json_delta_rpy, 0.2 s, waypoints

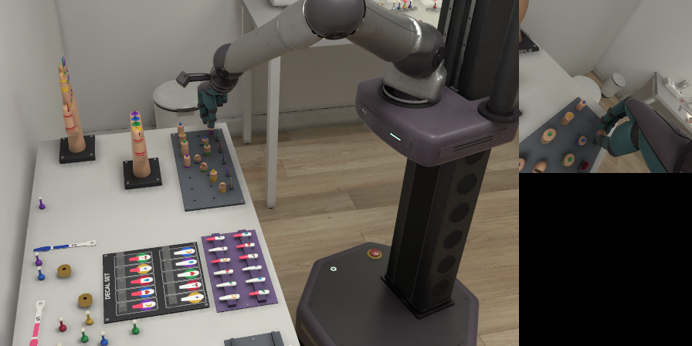R 430 -289 830, 0 0 -100, -6 -100 -1, 6, tips 15 35 125, 24 55 125, 7 56 125, -10 42 58, -22 41 53. Base. Camera 923 955 1629, -37 -72 -58, -89 45 1

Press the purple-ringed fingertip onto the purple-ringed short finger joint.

{"arm": {"position": {"x": -12.5, "y": -21.8, "z": -2.3}, "rotation": {"roll": -0.1, "pitch": 0.2, "yaw": -16.0}, "grip": 0.00, "thumb": {"thumb_x": -0.1, "thumb_y": 9.1, "thumb_z": -2.2}, "index": {"index_x": -1.0, "index_y": -2.1, "index_z": -0.8}, "middle": {"middle_x": -0.4, "middle_y": -6.0, "middle_z": -2.8}, "ring": {"ring_x": -0.5, "ring_y": 0.0, "ring_z": -0.6}, "little": {"little_x": 0.3, "little_y": 0.0, "little_z": -0.1}}}
